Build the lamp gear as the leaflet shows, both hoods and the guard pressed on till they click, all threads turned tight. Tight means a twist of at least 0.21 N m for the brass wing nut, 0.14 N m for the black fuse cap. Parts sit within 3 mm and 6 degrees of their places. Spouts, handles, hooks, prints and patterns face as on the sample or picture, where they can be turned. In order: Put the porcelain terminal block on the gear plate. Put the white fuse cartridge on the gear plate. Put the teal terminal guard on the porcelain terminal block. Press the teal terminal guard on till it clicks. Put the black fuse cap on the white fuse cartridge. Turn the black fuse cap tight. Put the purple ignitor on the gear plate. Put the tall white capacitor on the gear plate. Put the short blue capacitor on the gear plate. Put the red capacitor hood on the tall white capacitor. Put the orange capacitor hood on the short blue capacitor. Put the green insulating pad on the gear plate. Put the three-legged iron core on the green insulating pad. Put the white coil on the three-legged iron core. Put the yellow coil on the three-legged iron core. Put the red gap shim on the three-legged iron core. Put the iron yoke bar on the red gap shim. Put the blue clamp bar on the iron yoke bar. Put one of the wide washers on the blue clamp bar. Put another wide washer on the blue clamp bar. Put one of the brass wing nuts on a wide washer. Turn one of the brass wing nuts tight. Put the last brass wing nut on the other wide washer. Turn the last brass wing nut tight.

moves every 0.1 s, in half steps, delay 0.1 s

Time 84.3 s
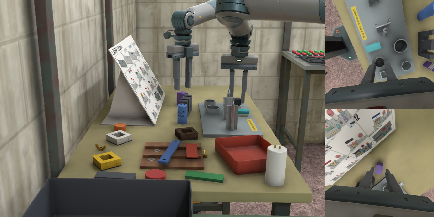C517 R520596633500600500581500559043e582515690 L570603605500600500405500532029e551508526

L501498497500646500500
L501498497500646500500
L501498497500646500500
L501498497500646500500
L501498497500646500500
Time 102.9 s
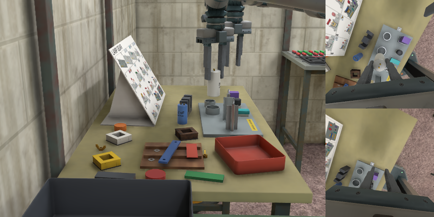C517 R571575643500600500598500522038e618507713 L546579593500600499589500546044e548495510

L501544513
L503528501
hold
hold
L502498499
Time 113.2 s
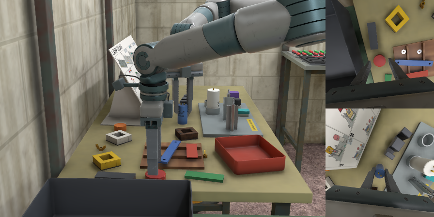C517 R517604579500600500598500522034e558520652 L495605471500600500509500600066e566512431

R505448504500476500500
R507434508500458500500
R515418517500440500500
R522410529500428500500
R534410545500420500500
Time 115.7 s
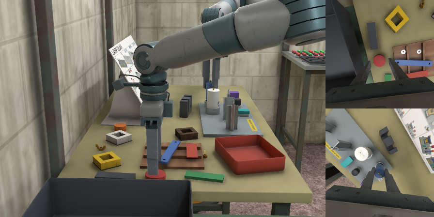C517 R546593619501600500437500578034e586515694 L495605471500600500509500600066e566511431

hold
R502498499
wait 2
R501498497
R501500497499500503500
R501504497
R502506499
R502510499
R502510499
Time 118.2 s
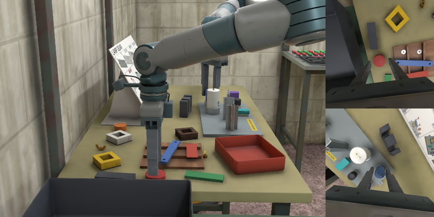C517 R546601619500600500436500577045e586519693 L495607471501600500509500600066e566512431

R503462501 L503538501
R504444502500502500500 L503530501
R508434505 L503520501
R523432519500506500500 L503510501499500503500
R541432536500512500500 L502502499499500503476
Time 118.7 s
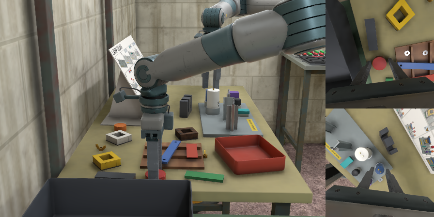C517 R547592619500600500437500578045e586515694 L495613471501600500509500600066e565515432

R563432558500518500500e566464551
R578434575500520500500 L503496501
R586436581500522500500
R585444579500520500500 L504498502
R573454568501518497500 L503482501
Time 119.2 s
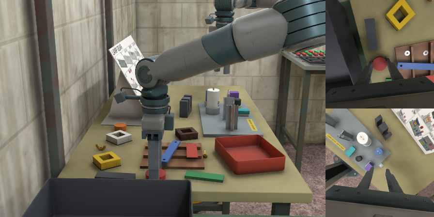C517 R562577634499600500449500586045e606508707 L495613471500600500509500600050e565514432

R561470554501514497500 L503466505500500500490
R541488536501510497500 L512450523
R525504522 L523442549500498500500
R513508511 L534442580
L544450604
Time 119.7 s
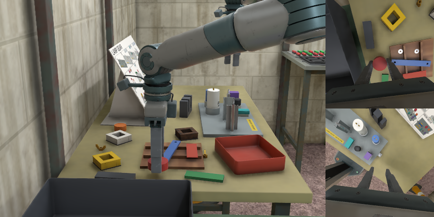C517 R570575642500600500455500589045e617508713 L498604478499600500509500600051e565509432

L551458619
L555466626501498497500
L556470628
L557472626e467482562
Re496500498 L557474629e467480566
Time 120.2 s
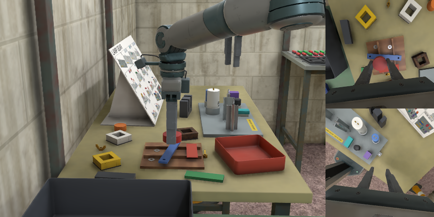C517 R570575642500600500455500589045e618508713 L507598501500600499508501600050e561505438

L556474628e467476573
L556474628
L556474628500498500500
L557476629
L557476629
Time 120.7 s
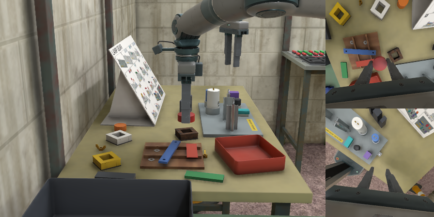C517 R570575642500600500455500589045e618508713 L518592528500600499507501600050e554500453

L556474628
L556472628e476486601
L555472626503498501500e481482605
L556472628e485480611
L557474626
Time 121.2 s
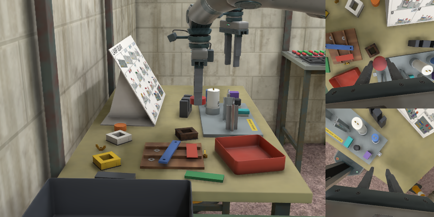C517 R570575642500600500455500589045e617508713 L530587559500600500506500600050e548496479

L557474626
L555474626
L555474626502498499500
L552478618
L548484607
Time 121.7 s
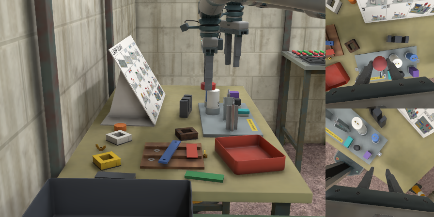C517 R570575642500600500455500589045e617508713 L541582586500600500505500600050e548494503

L538500582
L528516558
L516524535
L509524515
L504516502
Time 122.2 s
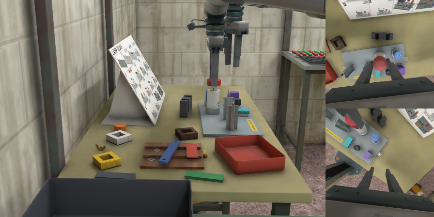C517 R570575642500600500455500589045e617508713 L546584598500600500505500600050e549496515

hold
hold
hold
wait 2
Le501496506
R502498496 L501500495
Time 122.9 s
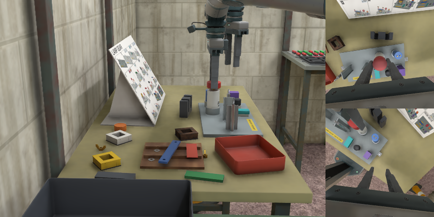C517 R570575642500600500455500589045e617508713 L546586598500600500505500600050e549497515

hold
R502498496
hold
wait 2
L502500496498500501500
L502504496
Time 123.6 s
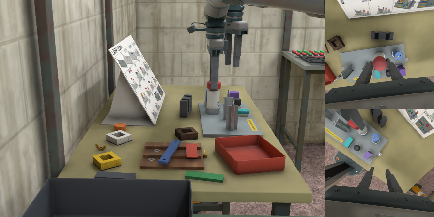C517 R570575642500600500455500589045e617508713 L546586598500600500505500600050e549496515

L502508496
L502512496
L502514496
L503514498
L503512498
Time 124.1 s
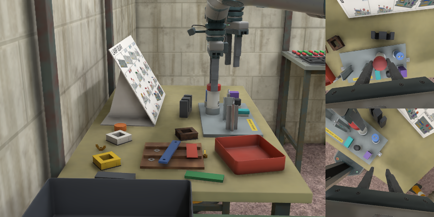C517 R570575642500600500455500589045e617507713 L546588598500600500505500600050e549498516

L502512496
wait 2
L502502496
L502508496
L502514496
R501498497 L502520496
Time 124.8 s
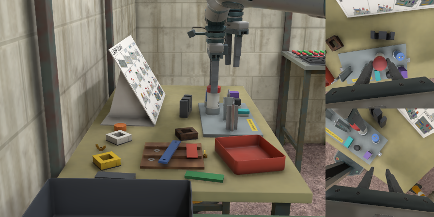C517 R570575642500600500455500589045e617507713 L546590598500600500505500600050e549499516

L502524496
hold
hold
L504510495
L504500495499500498511
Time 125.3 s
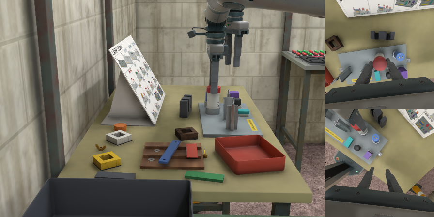C517 R570575642500600500455500589045e617507713 L546590598499600500505500600050e549499516

L504498495
hold
hold
L503492498
L502484499
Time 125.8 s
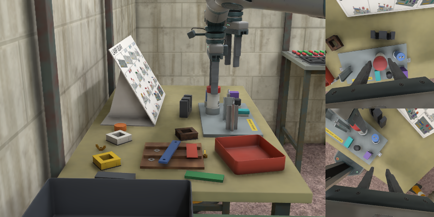C517 R570575642500600500455500589045e617508713 L546590597500600500505500600061e549499516

L502472499
L502454499
L502440496
L502436499
L502442496
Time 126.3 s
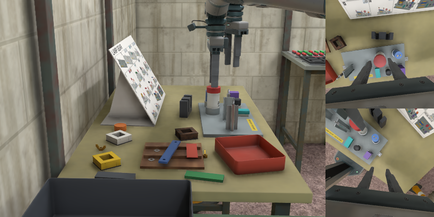C517 R570575642500600500455500589045e617507713 L546583597500600500505500600061e549495515

L503456498
L501470497
L502484499
L501492497
hold
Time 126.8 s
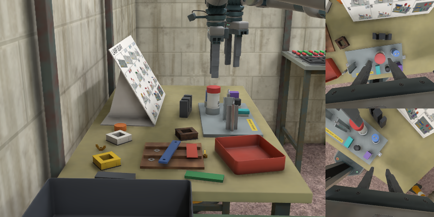C517 R570575642500600500455500589045e617507713 L546575598500600499505500600061e550491514

hold
B501501500
B508504500
B520511500
B532518500
B539522499
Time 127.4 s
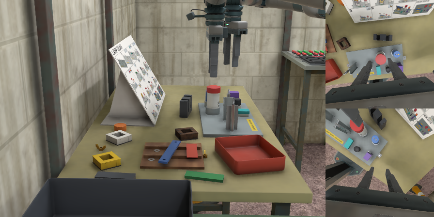C517 R566575640499600500455500589045e609507708 L542575595499600499505501600061e542491510

B538521499
B530517500
L515492505 B516509500
hold
hold
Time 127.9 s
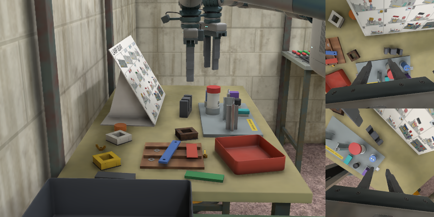C517 R548575631501600500455500589045e596508702 L524576586501600500505500600061e529490504

hold
hold
hold
hold
L503498498
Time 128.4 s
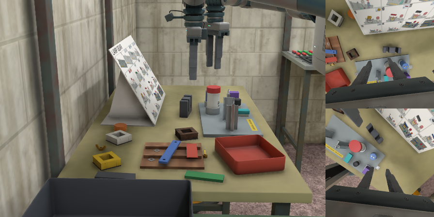C517 R550575632500600500455500589045e596507702 L526575587500600499505501600061e529491504

hold
hold
hold
hold
hold
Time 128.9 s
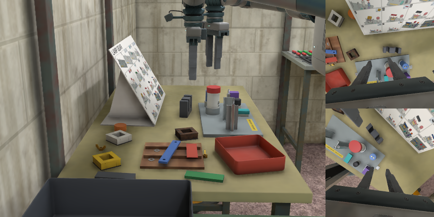C517 R550575632500600500455500589045e597507702 L526575588500600499505501600061e529490504

L501498495500500500484
L503500482
R501498497500502500511 L503504466500502500500
R491498485500508500500 L502510438500504500500
R476498468503518501500 L501516413
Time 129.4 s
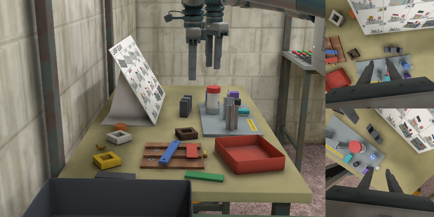C517 R549575632500600500456500590056e596507702 L526576584500600499505501600045e528491500

R455498445503532501500 L501522390500506500500
R437500426503544501500 L501526373500506500500
R422502409503556501500 L501526366500508500500e497510378
R412504401503564501500 L502526363500508500500e504508374
R408504394504568502500 L503526365500508500500e510508377
